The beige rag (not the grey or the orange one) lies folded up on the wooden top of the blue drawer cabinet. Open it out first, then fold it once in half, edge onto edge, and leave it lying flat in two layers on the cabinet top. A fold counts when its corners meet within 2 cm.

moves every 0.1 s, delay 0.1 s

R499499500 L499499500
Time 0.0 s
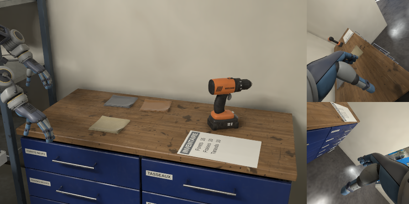C522 R408637515500600500595500469081t513490603i518589604m503590605r489590602e315549501 L377628615500600500405500531081t513510603i518411604m503411605r489410602e317548563

Lm500501500
Li498500500m500516499r500509501
Li496500500m500537488r500536496
Li496500500m501547468r502553473
Li497500500m502535463r502543457
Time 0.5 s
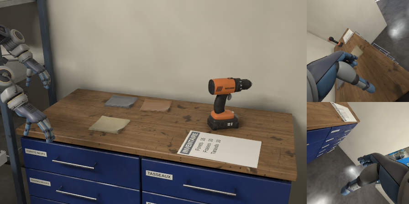C522 R408637515500600500595500469081t513490603i518589604m503590605r489590602e315549501 L377628615500600500405500531073t513510603i515411604m503439599r489435601e317548563

Lm501515474r502520463
hold
Lm500501495r500501494
Lm500500496r500500496
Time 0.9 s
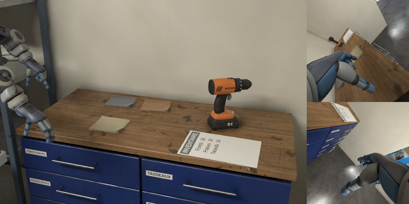C522 R408637515500600500595500469081t513490603i518589604m503590605r489590602e315549501 L377628615500600500405500531061t513511603i513411604m505463566r491467560e317548563

Rm500499500 Lr500499496
Ri498500500m500484499r500491501
Ri496500500m500463488r500464495
Ri496500500m501453468r502447473
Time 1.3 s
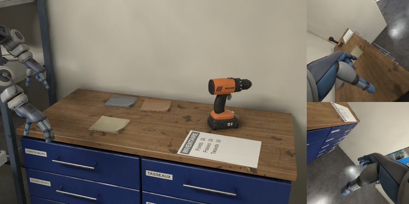C522 R408637515500600500595500469081t513490603i517589604m503579605r489584603e315549501 L377628615500600500405500531061t513511603i513411604m505463563r491466555e317548563

Ri497500500m502465463r502458456
Rm501485474
Rm501496489r501496482
Rm500499495r500499494
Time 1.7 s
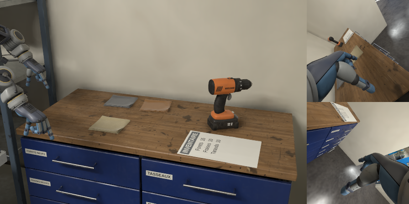C522 R408637515500600500595500469061t513490603i513589604m505537567r491534561e315549501 L377628615500600500405500531061t513511603i513411604m505463563r491466555e317548563

Rt500501500i500499500m500500496r500500495 Lt500499500i500501500
R497501506501499499500t500503501i500497501 L501499498501499500500t500497501i500503501
R496503515502498499500t500512503i500489503m500500497 L504499493501496501500t500488503i500511503m500500498r500500499
R495504522503497498500t500504501i500496501m500500499 L508499489502493501500t500496501i500503501m501500500r501500500
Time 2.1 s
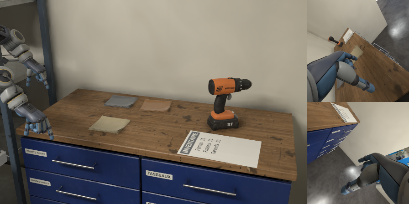C522 R408637517501600501595500470058t513491604i513587605m505537563r491533555e315549501 L378628615499600501404499530058t513509604i513413605m505463563r491466555e317548562

R495505525503496498500 L512499486503491501500i500501500r500500501
R494506526504495498500t500499500i500501500 L515499483504490502500t500501500i500499500r500500501
R494506528504495498500t500506501i500494501m500500499r500501499 L516500482504488502500t500494501i500506501m500500498r500500499
R494506529504496498500t500504500i500496500m500500501r500500501 L517500483503487501500t500496500i500504500m499500500r500499500
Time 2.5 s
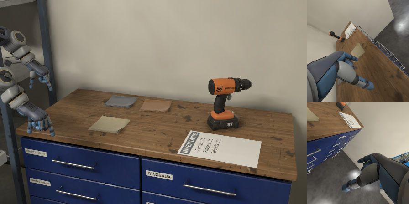C522 R406640528503600506597499476052t513496605i513583606m505537562r491533555e315549502 L384628608496600505401495516052t513505605i513417606m506463563r492466556e312548558

R494506529504496498500t500503499i500497499m500500501r500500501 L517500484503488500500t500498499r500500501
R494506527504495498500 L517501485503488500500t500500499i500501499m500500501r500500501
R495505525504496498500t500503499i500497499 L517502487503488500500t500498499i500503499
R495504523504496499500t500504500i500495500 L517503489503489500500t500496500i500504500
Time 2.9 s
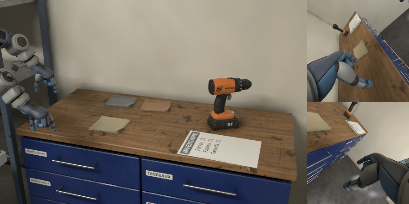C522 R404643540505599512598497482044t513500605i513578605m505537563r491534556e317550504 L392629602494599509400494497045t513500605i513422606m505463562r492466556e310549554

R495504521504496499500t500505500i500494500 L516504490502490499500t500495500i500505500
R497503515t500505500i500495500 L516504491502490499500t500495500i500505500
Ri500496500 L516505493502491500500i500505500
R499499501t500504500 L517506495501492499500t500496500i500505500
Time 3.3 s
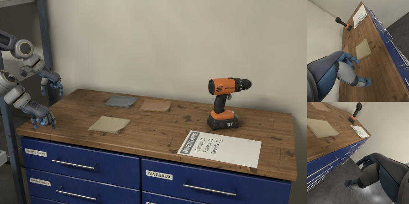C522 R403644548506598517599497486035t513506604i513571605m505537563r491534556e319551507 L399631598493599512402495482036t513495605i513428605m505463562r492466556e313548552

Rt500501500i500498500 L517507497500492499500t500496500
Rt500505500i500493500m500500498r500500499 L516508499500493499500
Rt500503500i500498500m501500500r500500499 L516508500500494499500t500499500i500502500
Rt500505500i500496500m500500499 L515508501500494499500t500495500i500506500m500500499r500500498
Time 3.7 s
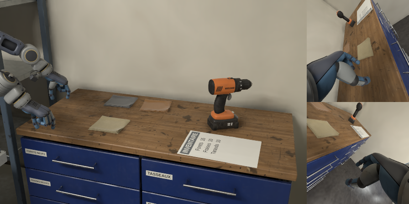C522 R403644548506598517599497486029t513510604i513566605m505537562r491534555e319551507 L407634597492599511404496472030t513491604i513432605m505463562r492466556e320548554

Rt500501500i500502500m500500501r500500501 L514508502499495499500t500499500i500501500m499500500r500500499
Rr500500501 L514508503499496499500t500499500i500498500m499500500
L513508503499496499500m500500501r500500501
L514509504499496499500
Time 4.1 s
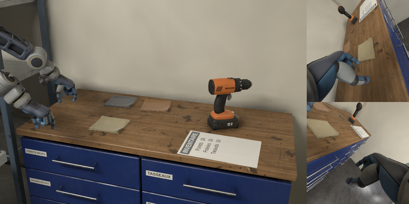C522 R403644548506598517599497486027t513512604i513567605m505537563r491534556e319551507 L414638597492599510406496465028t513489605i513434605m505463562r492466555e326548561

L515509504499497499500
L517511505498497499500
L519513506497496498500
L523516508497496498500
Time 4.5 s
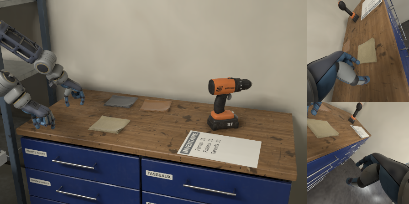C522 R403644548506598517599497486028t513512604i513567605m505537563r491534556e319551507 L421643599493600507408496460028t513489605i513433605m505463563r492466556e333549570

L526520509497495498500
L527524510497495498500e533514523
L527526510497495498500e535516520
L524526508497495498500e533515513
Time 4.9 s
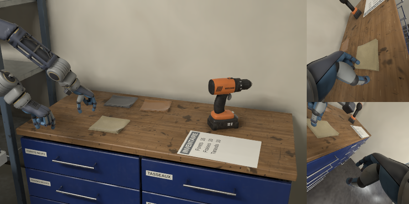C522 R403644548506598517599497486028t513512604i513567605m505537563r491534556e319551507 L433653603495600502411497454028t513489605i513433605m505463563r492466556e346554580

L519525506498495498500e530514506
L513521504499496498500
L509517502500497499500
L506512501500498499500
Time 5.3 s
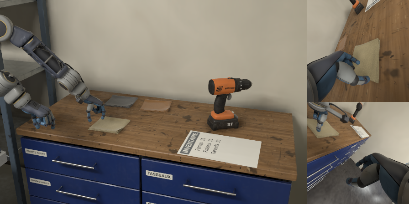C522 R403644548506598517599497486028t513512604i513567605m505537563r491534556e319551507 L441663605497600499414497449028t513489605i513433605m505463563r492466556e359560584

L503509501
L501505500500499500500
hold
L499499500
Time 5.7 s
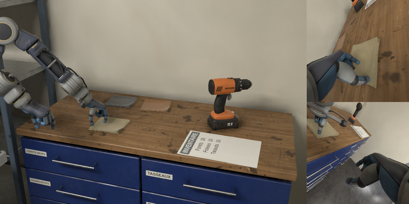C522 R403644548506598517599497486028t513512604i513567605m505537563r491534556e319551507 L443667605497600499415497447028t513489605i513433605m505463563r492466556e364562583

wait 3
R498499500
L498498500
R498498500
hold
hold
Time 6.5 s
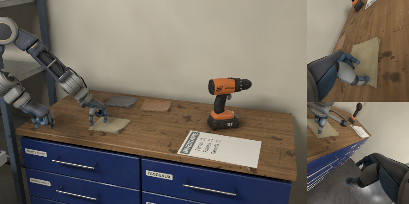C522 R403644548506598516599497486028t513512604i513567605m505537563r491534556e319551506 L442667606497600499415497447028t513489605i513433605m505463563r492466556e363562583

hold
L497502500
L495505500
L496507499
L498508500
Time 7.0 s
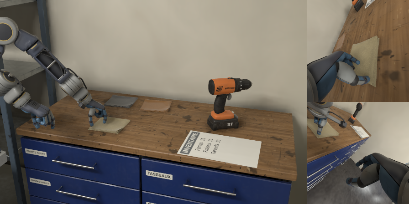C522 R403644548506598517599497486028t513512604i513567605m505537563r491534556e319551506 L442668606497600499415497447028t513489605i513433605m505463563r492466556e364562583

L499505500
hold
Li499499500
hold
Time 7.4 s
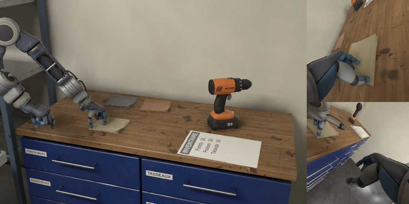C522 R403644548506598517599497486028t513512604i513567605m505537563r491534556e319551506 L442670605498600499415498447029t513489604i513433605m505463563r492466556e365563582

hold
L498499500
L499497500t500499500i500501500
L499498501t500495500i500505500m500500499r500500499
R498499500 L500498501t500490499i501510499m500500497r500500497
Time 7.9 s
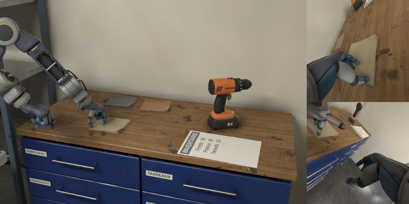C522 R403644548506598517599497486028t513512604i513567605m505537563r491534556e319551506 L442670605497600499415497447028t513489604i512433605m505463563r492466556e365563582

Lt500487498i501512498
L500499501t501488498i501511498m500500497
L500499501t501491499i501508499m500500497r500500498
L500499501t501494499i501506499r500500498
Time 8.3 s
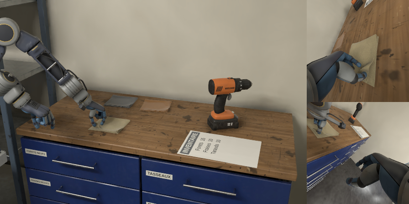C522 R403644548506598517599497486028t513512604i513567605m505537563r491534556e319551506 L442670606497600499415497447008t513475603i514446604m505463559r492466553e365563582

L500499500t499506502i499493502m500501503r500500503
Lt499508502
hold
Lm500499501
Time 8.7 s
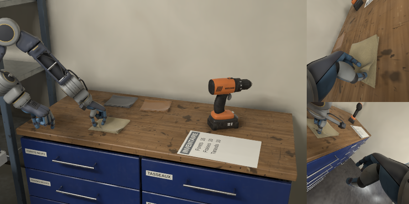C522 R403644548506598517599497486028t513512604i513567605m505537563r491534556e319551506 L442670606497600499415497447013t513479604i513442605m505464561r492466555e365563583

Lm500499501
hold
L499499500t500497500i500502500
Lt500492499i500506499m500500499r500500499
L500499501t501488498i501510498m500500497r500500497
Lt501488497i501511497
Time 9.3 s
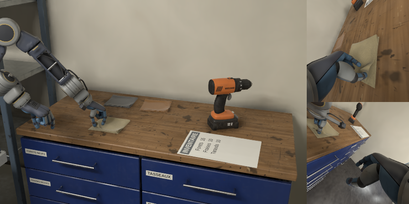C522 R403644548506598517599497486028t513512604i513567605m505537563r491534556e319551506 L442670606497600499415497447009t513476604i513444605m505464561r492466555e365563583

L500499501t501491498i501508498m500500497r500500498
L500499501t499504502i499496502m500500502r500500502
L500499501t499503502i499497502m500500504r500500503
L501499501i499499502
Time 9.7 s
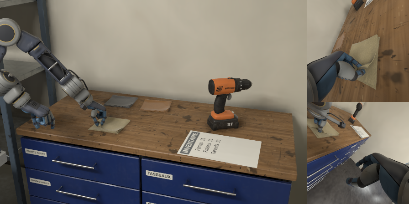C522 R403644548506598517599497486028t513512604i513567605m505537563r491534556e319551506 L443670607497600499415497447000t513469604i513449604m505464560r492466554e366564583

Lt500497500i500503500
Lt500496500i501504500
L500499500t500496500i501505500
Lt500496500
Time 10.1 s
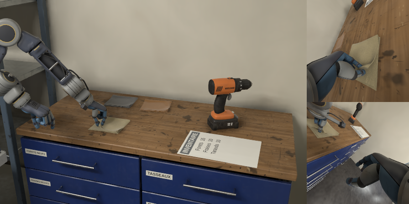C522 R403644548506598517599497486028t513512604i513567605m505537563r491534556e319551506 L444670607497600499415497447000t513468604i514452605m505464563r492466555e366564583

R502500504 L500495501500502500500t500496500i500505500
R509502513501501500500 L502487502500506500500t500496500i501505499
R516504522502502501500 L505481503500510500500t500495500i501507499
R521506527503502501500 L506480504500511500500t500493499i501507498
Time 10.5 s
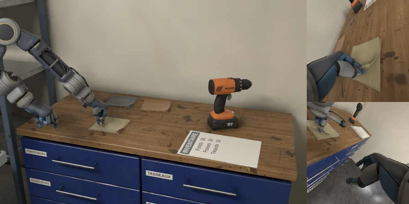C522 R406645552506598517599497485028t513512604i513567605m505537563r491534556e321551508 L445667607497600499412497452000t513466605i514454606m505464563r492466555e364564585

R523506530503502501500 L507481504500512500500t500495499i500505499
R523506531504502501500 L509483505500512500500t501490497i502510497m500500498r500500499
R523506532504503500500 L511485507500511499500t501486495i502515495m500500497r500500497
R524507532503503500500 L513487509500511499500t501484494i502516494
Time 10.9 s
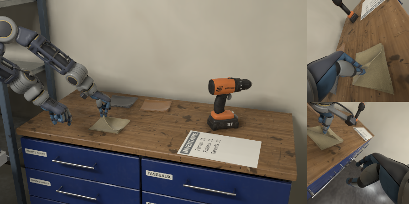C522 R416648565504597522598500482028t513512604i513567605m505537563r491534556e333556515 L449659610497600500405497468000t513466606i514454606m505463562r492466555e358565596

R524507531503502500500 L515487510500511499500m500500497
R523507531503502500500 L516488511500510499500i502515494m500500497r500500498
R522508529502502500500 L516489511500510499500r500500498
R521509528502501500500 L515490511500509499500m500500497r500500498
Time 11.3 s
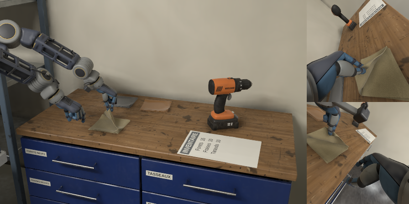C522 R427651578505597526598501478028t513512604i513567605m505537563r491534556e344564523 L456654614498600500402498483000t514466606i518455606m505463558r492466552e357571608

R519510526 L514491511500508499500r500500498
R517513524 L512492509500508499500m500500497r500500498
R517515522 L509494506500506499500r500499498
R516518521 L504496503500503499500m500499498r500499498
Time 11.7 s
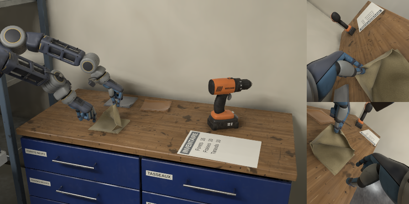C522 R435657590504596527597502478028t513512604i513567605m505537563r491534556e353574530 L462651618500600500400500495000t513465605i516454606m505463555r492466549e358579617

R514519519
R512517517 Lm500499499r500499499
R509513513
R504506506 Lr500499499
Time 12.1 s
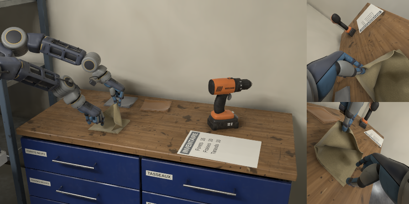C522 R442665598504596527597502478028t513512604i513567605m505537563r491534556e360585537 L463651619500600500400500497000t513465605i516454606m505462553r492465547e359581619

hold
R499499499
hold
R499501500
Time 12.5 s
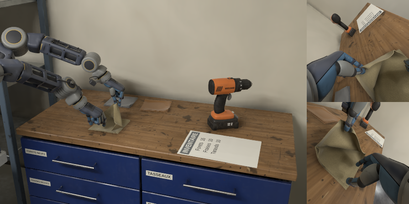C522 R443666599505596527597502478028t513512604i513567605m505537563r491534556e361587538 L463651619500600500400500496000t513465605i516454606m505462553r492464547e359581619

R500506501
R500511501
R499510500
R499507500
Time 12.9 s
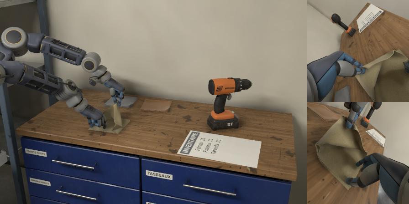C522 R443670599505596527597502478028t513512604i513567605m505537563r491534556e362589539 L463651619500600500400500496000t513465605i516454606m505462553r492464547e359581619

hold
R498503499i499501500
hold
Rt499500500
R499502499
R499500499t499499500
R499498499t500502500i500498500
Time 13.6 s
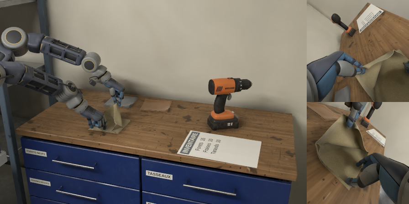C522 R443670599505596527597501478028t513511604i512567605m505537563r491534556e362589540 L463651619500600500400500496000t513465605i516454606m505462553r492464547e359581619

Rt500507500i500494500m500500499r500500499
R500499499t501511499i501489499m500500497r500500497
R500499499t500512498i501488498
R500499499t500511498i501489498m500500497
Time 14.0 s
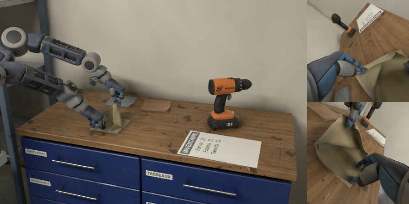C522 R443670599505596527597502478017t513519604i513560605m505537561r491534554e362590540 L463651619500600500400500496000t513465605i516454606m505462553r492464547e359581619

R500498499t500509499i501492499m500500497r500500498
R500498499t500506499r500500498
Rt500503500i500498500m500500497r500500498
Rt500500501i499500500r500500498
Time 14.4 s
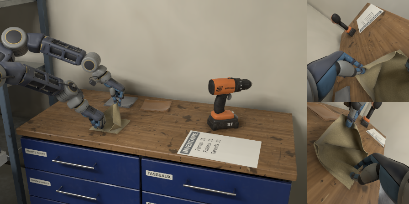C522 R444670599505596527597502478002t513529602i514550603m505537557r491534551e362590539 L463651619500600500400500496000t513465605i516454606m505462553r492464547e359581619

Rt500498501i499502501m500500498r500500498
Rr500501499
Rm500500501r500501500
Rm500500502r500501501
Rt500499501i500501501r500500502
R499498499t500498501m500500502r500500502
R499496499i500501501m500500506r500499505
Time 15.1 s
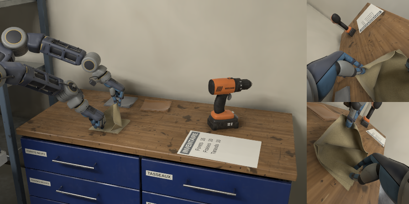C522 R444670599505596527597502478006t513526604i513553605m505536557r491535551e362590539 L463651619500600500400500496000t513465605i516454606m505462553r492464547e359581619

Rt500503499i500497499m500500505r500499504
Rt500507498i500493498m500500501r500500501
Rt500499500i500501500m500500501r500500501
hold
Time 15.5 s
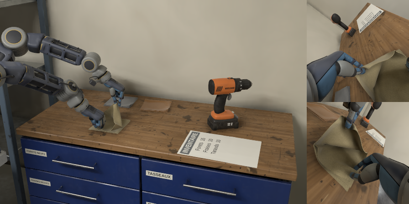C522 R444669599505596527597502478001t513529603i513549604m505536561r491534554e362589539 L463651619500600500400500496000t513465605i516454606m505462553r492464547e359581619

Ri499504501
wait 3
Ri500499500
Rt500504499i501495499m500500499r500500499
R499500500t500504500i501496500m500501500r501500500
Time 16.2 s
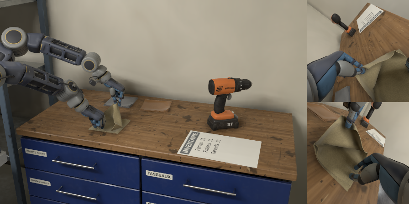C522 R444669599505596527597502478007t513525604i513553605m505536562r492534555e362589539 L463651619500600500400500496000t513465605i516454606m505462553r492464547e359581619

Ri501496500m500500501r500500501
Rt500502501i500498501m500500501r500500501
Rt499500500i500499500
Rt500505499i500494498m500500499r500500498
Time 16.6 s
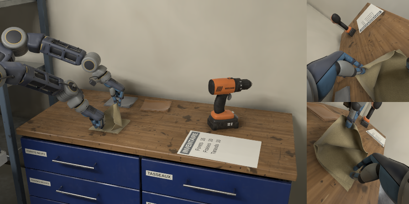C522 R444669599505596527597502478001t513529604i514549605m505536562r492534556e362590539 L463651619500600500400500496000t513465605i516454606m505462553r492464547e359581619

Rt501510497i502489496m500500497
Rt501511496i502489496r500500497
Rt501508497i501492497m500500497
Rm500500497r500500498
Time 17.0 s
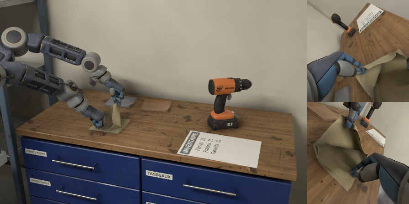C522 R444669599505596527597502478000t513532603i514544604m505536560r492534553e362590539 L463651619500600500400500496000t513465605i516454606m505462553r492464547e359581619

R499497499499500500500r500500498
R500492499496497500500m500500497r500500498
R500487500492494500500r500500498
R500484500491493499500m500500497r500500498
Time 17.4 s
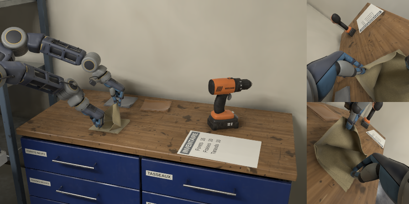C522 R444667599504597523598501480000t513532603i514544604m506537556r492534551e362590539 L463651619500600500400500496000t513465605i516454606m505462553r492464547e359581619

R501485500492494499500r500500498
R500490500495496499500m500500498r500501498
Rm500501498
Rr500501499
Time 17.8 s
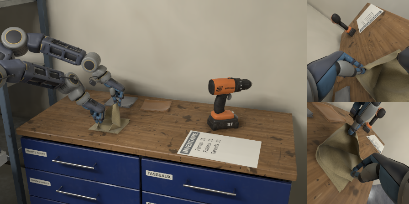C522 R445663599503599514599498488000t513532603i514544604m506537554r492534548e363590539 L463651619500600500400500496000t513465605i516454606m505462553r492464547e359581619

Rr500501499
R499497499499499500500 L499498501
R501489496494495499500r500501499 L501494506502501497500
R502480493489491497500e501497495 L504489512503503494500
R502474492486488496500 L505487516504503492500
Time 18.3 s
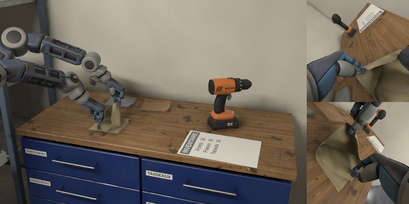C522 R445661598504599510600497491000t513532603i514544604m506538553r492536547e363590539 L463650620502600501400502497000t513465605i516454606m505462553r492464547e358581619

R502474491485487496500 L505488518504503492500
R502473491486487495500 L505487517504503492500
R503473491486488494500 L506486515504503492500
R503472491486488493500 L505484513504503491500
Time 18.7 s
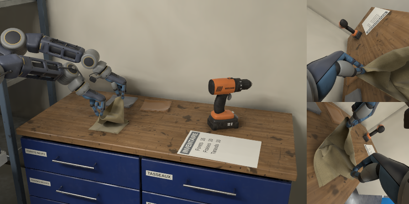C522 R447651594510599490599491511000t513532603i514544604m506538553r492536547e361587537 L467645628513599506401513502000t513465605i516454606m505462553r492464547e356583622

R505470492486488492500 L505483511504503491500
R508466491487488491500 L506478508504503492500e495505507
R511462490487489491500 L509472504503503492500
R516457489488489490500 L513466500503503491500
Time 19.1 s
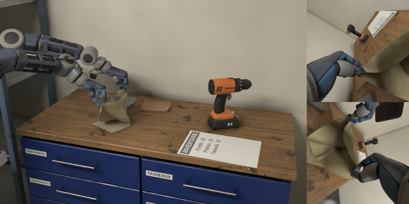C522 R450638590524593473594484531000t513532603i514544604m506538553r492536547e358582535 L470637633526596511403525508000t513465605i516454606m505462553r492464547e353585625

R519455489489489490500 L516460498503502491500
R523453488490489489500 L519456496503502491500
R525453487490490489500 L522454494503502491500
R527457486490490489500 L525456494502502492500
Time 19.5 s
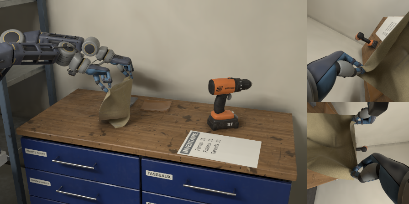C522 R459619585543583464584478549000t513532603i514544604m506538553r492536547e358580533 L478621633538591514408537513000t513465605i516454606m505462553r492464547e355585624

R528462487491490488500 L526460492502502492500
R527471487492491487500 L525469492502502491500
R525481488493491487500 L523479492503501491500
R523491490494491487500 L522490493502501492500
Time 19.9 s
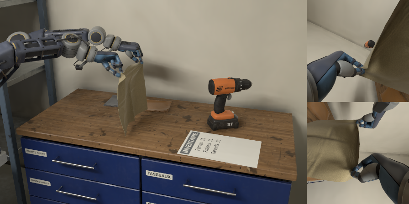C522 R472603580561568461572472563000t513533603i514544604m506538553r492536547e361582530 L490605630550586515413547517000t512465605i516455606m505462553r492464547e364587621

R522498490494492488500 L521497492502501492500
R519502492495493489500 L519501493501501492500
R516503493496494489500 L516502494501501493500
R510504495497495492500e503502499 L511503496501501495500
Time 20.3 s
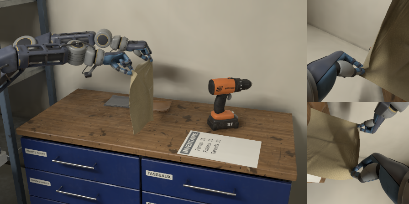C522 R483600576577553463558467574000t513533603i514544604m506538553r492536547e364584529 L500603626559579516420556519000t511465605i516455606m505462553r492464547e371591618

R503507497498496496500 L504505498e504507502
R495511499499497499500 L495509501501500500500e496502505
R487515503499498500500 L488514504502499502500
R480519505499499501500 L481519505502499504500
